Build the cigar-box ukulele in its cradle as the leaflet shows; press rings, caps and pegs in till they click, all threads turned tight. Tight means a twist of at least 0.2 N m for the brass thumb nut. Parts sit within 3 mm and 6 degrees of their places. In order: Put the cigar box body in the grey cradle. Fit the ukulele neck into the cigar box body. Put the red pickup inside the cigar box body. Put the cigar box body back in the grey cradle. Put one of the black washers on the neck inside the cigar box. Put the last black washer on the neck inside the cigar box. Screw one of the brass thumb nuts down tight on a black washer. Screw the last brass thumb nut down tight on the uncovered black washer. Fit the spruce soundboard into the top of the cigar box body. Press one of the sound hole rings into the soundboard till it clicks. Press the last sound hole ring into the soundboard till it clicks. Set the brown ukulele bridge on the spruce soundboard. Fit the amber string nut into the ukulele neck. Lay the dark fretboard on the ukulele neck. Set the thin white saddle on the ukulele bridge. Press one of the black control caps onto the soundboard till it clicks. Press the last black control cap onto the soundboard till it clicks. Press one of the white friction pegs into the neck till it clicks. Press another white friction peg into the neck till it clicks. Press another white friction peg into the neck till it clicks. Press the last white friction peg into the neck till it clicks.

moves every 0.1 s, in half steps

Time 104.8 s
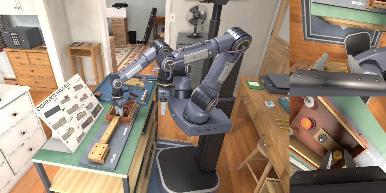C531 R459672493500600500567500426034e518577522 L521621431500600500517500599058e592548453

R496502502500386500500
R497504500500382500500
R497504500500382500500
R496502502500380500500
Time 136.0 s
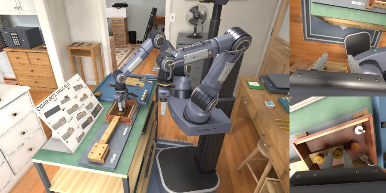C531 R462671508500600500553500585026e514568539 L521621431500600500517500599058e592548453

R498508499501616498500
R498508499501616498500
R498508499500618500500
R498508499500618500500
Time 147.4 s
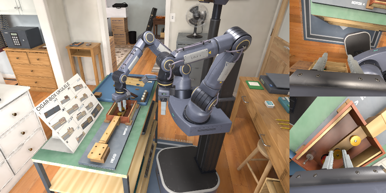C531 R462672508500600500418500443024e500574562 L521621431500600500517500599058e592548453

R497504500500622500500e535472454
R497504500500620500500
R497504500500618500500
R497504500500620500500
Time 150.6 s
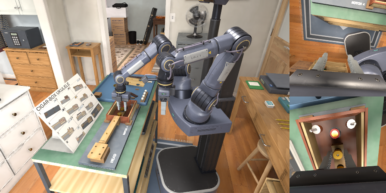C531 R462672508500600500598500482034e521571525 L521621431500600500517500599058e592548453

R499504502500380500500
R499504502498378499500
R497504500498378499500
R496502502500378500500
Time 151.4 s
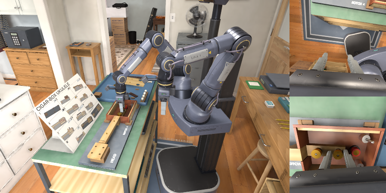C531 R462672508500600500498500600034e512568543 L521621431500600500517500599058e592548453

R496502502500380500500
R497502500500380500500
R497504500500380500500
R498504503500380500500
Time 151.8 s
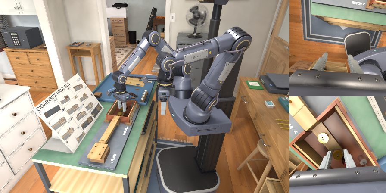C531 R462673508500600500423500563034e508569550 L521621431500600500517500599058e592548453

R498504503500382500500
R497502500500378500500
R497504500500378500500
R497502500500378500500
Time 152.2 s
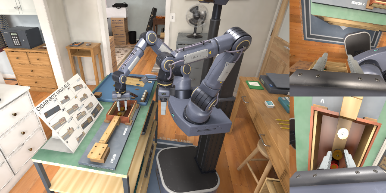C531 R462672508500600500402500481034e503571557 L521621431500600500517500599058e592548453

R498504503500380500500
R499504502498378499500
R497504500498378499500
R497502500500380500500
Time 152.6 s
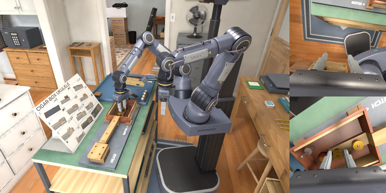C531 R462672508500600500453500412034e499575564 L521621431500600500517500599058e592548453

R497504500500388500485
R497504500500430500500
R496504502500470500500
hold
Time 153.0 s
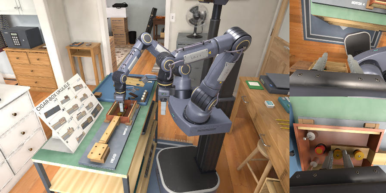C531 R462672508500600500494500400026e496578567 L521621431500600500517500599058e592548453

hold
hold
hold
R499502502500500500490
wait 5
R499504502500550500500
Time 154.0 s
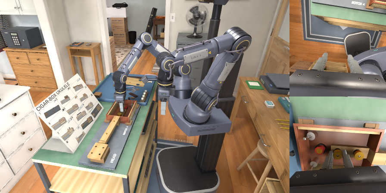C531 R462672508500600500490500400025e497577567 L521621431500600500517500599058e592548453

R499504502500598500500
R496504502500618500500
R496504502498618499500
R496504502498620499500
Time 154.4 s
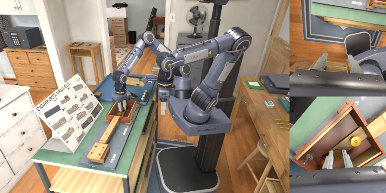C531 R462673508500600500419500442024e500574562 L521621431500600500517500599058e592548453

R496504502500622500500
R498504503501620498500
R498504503501620498500
R498504503501620498500e536476452
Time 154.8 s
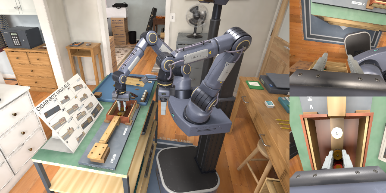C531 R462673508500600500403500526024e504571556 L521621431500600500517500599058e592548453

R499504502501618498500
R499504502501618498500
R499504502500622500500
R499504502498620499500
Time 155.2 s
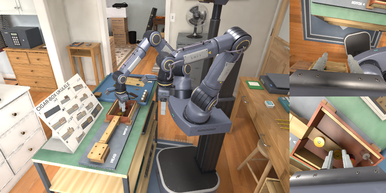C531 R462673508500600500457500590024e509569548 L521621431500600500517500599058e592548453

R497504500498620499500
R497504500500620500500
R497504500500620500500
R497504500498620499500
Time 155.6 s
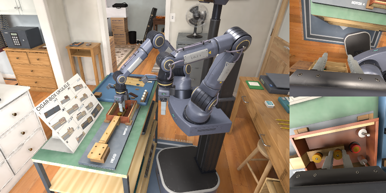C531 R462673508500600500543500590024e513568540 L521621431500600500517500599058e592548453

R497504500498622499500
R497504500500620500500
R497504500501620498500
R497504500501620498500
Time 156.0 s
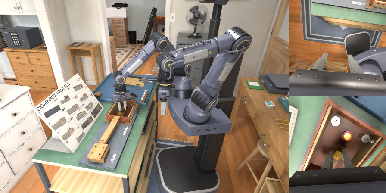C531 R462673508500600500597500526024e518569532 L521621431500600500517500599058e592548453

R497504500500620500500e545506444
R499504502500620500500
R498504503500618500500
R496504502500618500500
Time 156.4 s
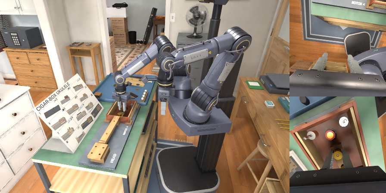C531 R462673508500600500581500442024e523572523 L521621431500600500517500599058e592548453

R496504502501612498510
R496504502501572498500
R496504502500528500500
hold
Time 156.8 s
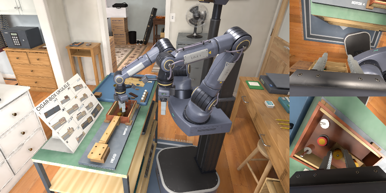C531 R462673508500600500550500413034e525575518 L521621431500600500517500599058e592548453

R499504502500492500500
R499504502500450500500
R499504502500406500500
R496502502500384500500
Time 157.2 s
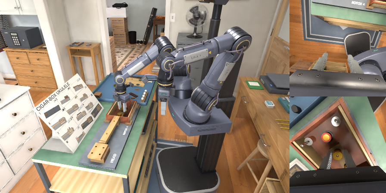C531 R462673508500600500582500443034e524573521 L521621431500600500517500599058e592548453

R496502502500380500500
R497502500500378500500
R499504502500380500500
R497504500500380500500
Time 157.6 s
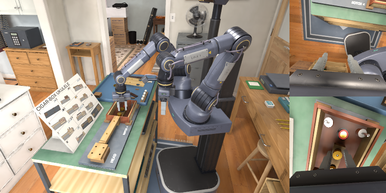C531 R462673508500600500596500527034e519570530 L521621431500600500517500599058e592548453

R496504502500380500500
R497502500500378500500
R499502502498382499500e499488526
R499504502500380497500
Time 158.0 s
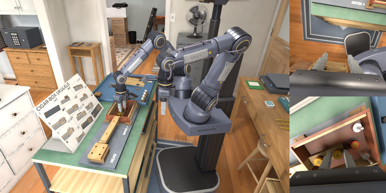C531 R462673508500600499541501591034e515568538 L521621431500600500517500599058e592548453

R496504502500378500500
R496504502500380500500
R497502500500378500500
R497502500500380500500
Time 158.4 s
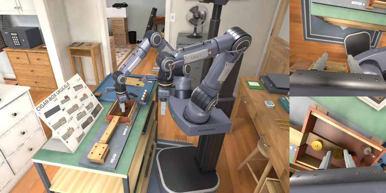C531 R462673508500600500456500590034e510569546 L521621431500600500517500599058e592548453

R497504500500380500500
R498504503500378500500
R496502502500378500500
R499502502500380500500
